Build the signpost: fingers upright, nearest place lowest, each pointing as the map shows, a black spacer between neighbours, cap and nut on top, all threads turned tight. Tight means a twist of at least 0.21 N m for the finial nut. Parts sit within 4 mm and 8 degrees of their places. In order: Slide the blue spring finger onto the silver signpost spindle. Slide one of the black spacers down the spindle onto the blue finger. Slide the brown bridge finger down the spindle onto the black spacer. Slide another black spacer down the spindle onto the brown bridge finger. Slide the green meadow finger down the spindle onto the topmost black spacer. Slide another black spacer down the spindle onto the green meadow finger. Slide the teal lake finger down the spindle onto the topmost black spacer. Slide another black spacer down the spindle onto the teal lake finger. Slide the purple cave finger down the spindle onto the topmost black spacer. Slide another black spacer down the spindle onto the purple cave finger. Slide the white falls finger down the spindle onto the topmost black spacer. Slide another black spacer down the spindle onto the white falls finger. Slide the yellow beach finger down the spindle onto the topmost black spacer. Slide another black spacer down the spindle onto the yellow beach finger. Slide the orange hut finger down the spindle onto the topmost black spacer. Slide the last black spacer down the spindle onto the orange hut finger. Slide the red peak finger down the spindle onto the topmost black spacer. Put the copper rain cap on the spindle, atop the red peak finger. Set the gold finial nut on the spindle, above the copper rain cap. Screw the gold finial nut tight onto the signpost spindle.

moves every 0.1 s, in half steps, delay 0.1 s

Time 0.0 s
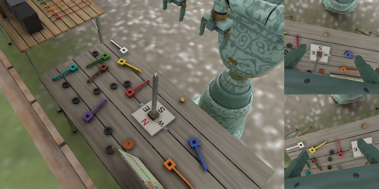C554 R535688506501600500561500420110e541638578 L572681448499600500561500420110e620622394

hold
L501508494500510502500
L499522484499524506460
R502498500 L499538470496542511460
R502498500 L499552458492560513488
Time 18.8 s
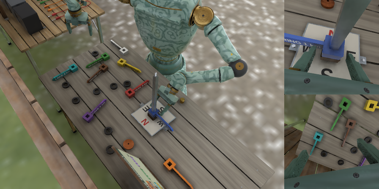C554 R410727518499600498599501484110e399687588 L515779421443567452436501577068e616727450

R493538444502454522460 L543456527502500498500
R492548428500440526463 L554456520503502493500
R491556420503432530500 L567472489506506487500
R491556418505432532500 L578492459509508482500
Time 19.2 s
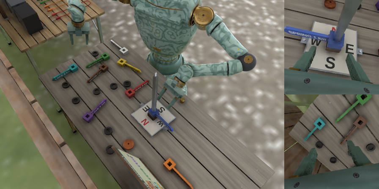C554 R408736505483598497596517523068e397689577 L526770425445569453437502578068e625720453

R490554416507432531500 L594502446510506484500
R490556416511432533500 L601502447506504489500
R491554418514434534500 L583504462505502491500
R490554416518436536500 L559504476503500493500
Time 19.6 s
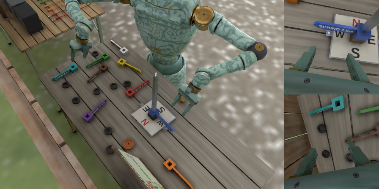C554 R405749487463593491566532567068e398697560 L546770415451577460440504580068e636708461

R490554416522436537500 L533502489
R491552418524440537500
R491552418527442538500
R491550420529444538500 L498500500
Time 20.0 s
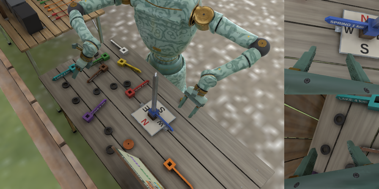C554 R403761469445583486519528594068e404707544 L551771413453579461441504580068e639705464

R494548424531448538500
R493544430530454536500
R495532446523464529500
R496520464515476520500
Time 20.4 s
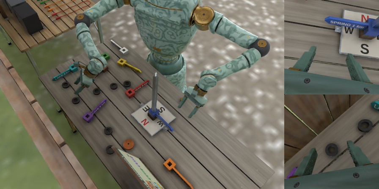C554 R401772453431570482479505598068e413714529 L551771412453579461440505580068e639706464

R497508482508488509500
hold
hold
hold
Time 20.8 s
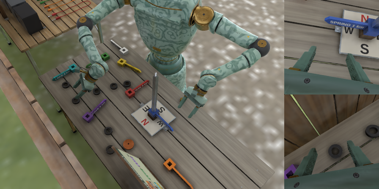C554 R401774449429567480471498596068e417716526 L551771412453579461441505580068e639706464

hold
R486518498
R473540494500500502500
R477562496
R485568496
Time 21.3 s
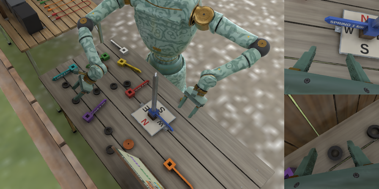C554 R398778449429567480471498596068e418718525 L551771413453579461441505580068e639706464

R494558499
R498540500
R500520502
R502506502500500500460
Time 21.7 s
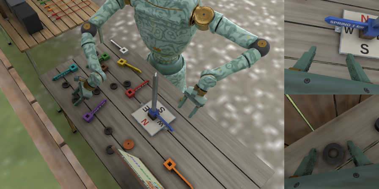C554 R396790448428567480471498596068e421725524 L551771412453579461441505580068e639706464

R502498502500500500460
R500498500500500500460
R498498500500500498490
R500498500500500498490
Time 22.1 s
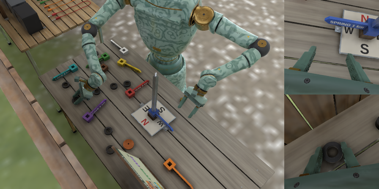C554 R396791448428567480471498596041e422725524 L551771412453579461441505580068e639706464

R500498502500500500490
hold
hold
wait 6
R502472502e490480502
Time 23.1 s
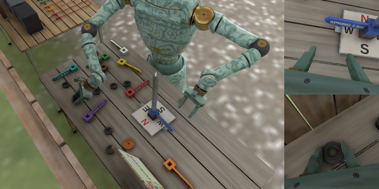C554 R396791448429567480471498596041e422725524 L551771412453579461441505580068e639706464

R502442500500498500500e480466503
R509412492503490504500e475456508
R520392485503482508500e477448508
R534382472504470512500e481442505
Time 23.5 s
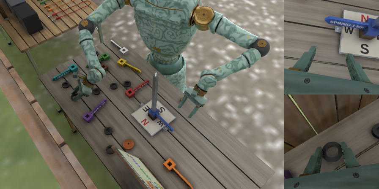C554 R397780447429567478468497595041e418719525 L551771413453579461441504580068e639706464

R546382462504458513500
R556390458505450515500
R562392455503446516500
R566394457498444514500
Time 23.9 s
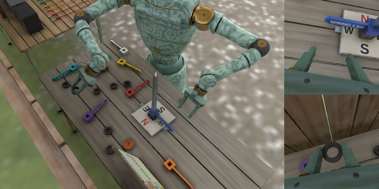C554 R406755440432561459442490581041e414707526 L551771412453579461441504580068e639706464

R570394458496442513500
R575398465495442509500e489446518
R583400472496444501500e492448515
R590406479499450496500
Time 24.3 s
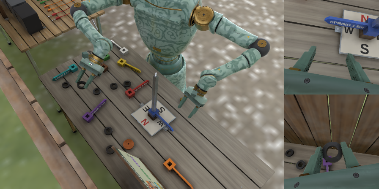C554 R422732430451555432415484550041e412695529 L551771412453579461441505580068e639706464

R598412482501452492500
R609416484502456489500
R613422487505460491500
R615426487507464493500
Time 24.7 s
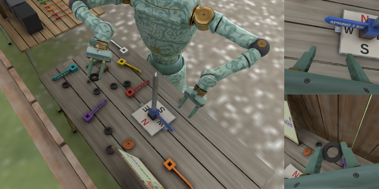C554 R443713426481556420402489516041e413686529 L551771412453579461441505580068e639706464

R617430487507466493500
R619432486507466493500
R622436488507466495500
R622442488506466497500
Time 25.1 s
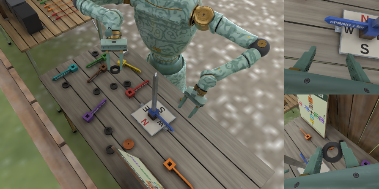C554 R469697422505561421401494489041e423678521 L551771412453579460441505580068e639706464

R624448488506466497500
R624460488508468497500
R618474489508470499500
R594504493506476499500e562500470
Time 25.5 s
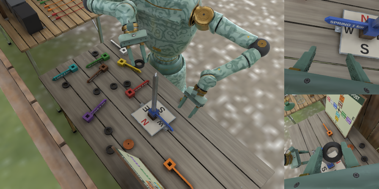C554 R496686419526566429407498464041e439673511 L551771412453579460440505580068e639706464

R564532496502484500500
R532548499500492500500
R510556498500496500500
R500550500
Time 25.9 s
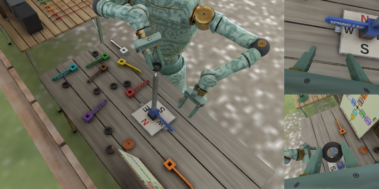C554 R511691418535568435412499452041e448675506 L551771412453579460441505580068e639705464

R498542502
R501524504
R500508502
hold
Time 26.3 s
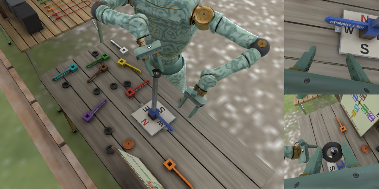C554 R511700418536567435413499451041e445681505 L551771412453579461441505580068e639705464

hold
R498512500
R496530501500500498500
R498548500
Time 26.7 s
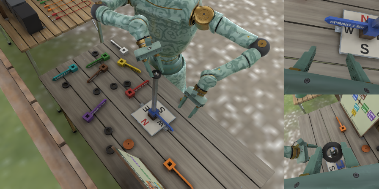C554 R511702418535567435413499451041e445681505 L551771412453579460441505580068e639705464

R500566500e488532498
R500586502e486542498
R500604502e488556498
R500610502
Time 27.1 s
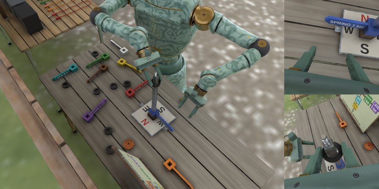C554 R511719418536567435413500451041e442689505 L551771412453579461441504580068e639706464

R500610502
R500608502
R500610502
R500610502
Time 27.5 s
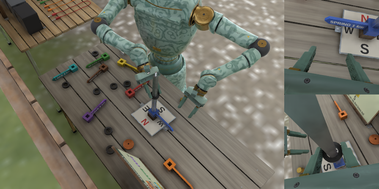C554 R511744418536567435413500451041e441704505 L551771412453579461441505580068e639706464

R500608502
R500604502
R502592502
R500568502
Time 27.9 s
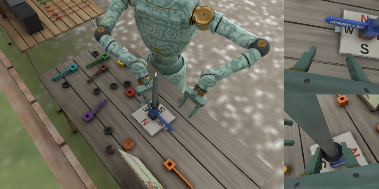C554 R511768418536567435413500451041e443718506 L551771412453579461441505580068e639706464

R500542502500500500527
R500518502
R500504502
hold
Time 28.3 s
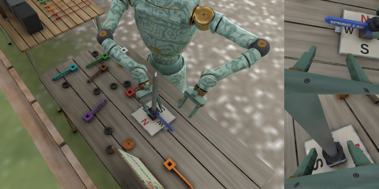C554 R511776418536567435413499451068e445724507 L551771412453579461441505580068e639706464

hold
hold
R492484513
R484470529 L499498504
R475454545 L483492519498504500500
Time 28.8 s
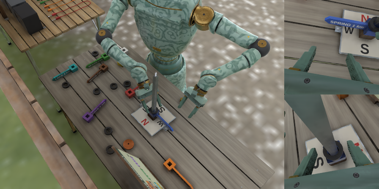C554 R510774420536567435413499451068e444724508 L551771412453579461441504580068e639706464

R465444556502502500500 L466488538494510503500
R447440561504508501500 L441482560489514508500
R429442562507516503500 L422480580487518510500
R405458550513528504500 L409480586486520512500
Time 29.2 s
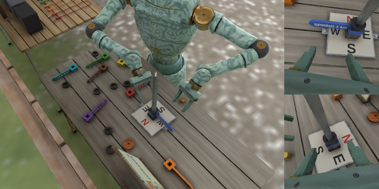C554 R501762432533569435411500455068e430718514 L541768422447575460447507585068e638707463

R386480535517540505500 L403486585486522514500
R378500520521550507500 L398492584488522514500e443554459
R374512513523556506500 L398498580490520516500
R375516515523558504500 L397500574493520517500
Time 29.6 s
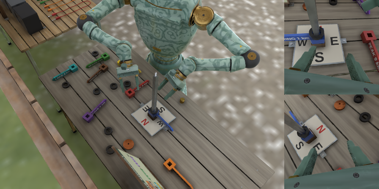C554 R477759439509578438401500485068e419710521 L520766441434565463460511591068e629716456

R374512521523558504500 L395504574495522517500
R376502533523558504500 L394508572495522517500
R380494544523558502500 L392512572497524519500
R383486554520556501500 L392512572499524516500
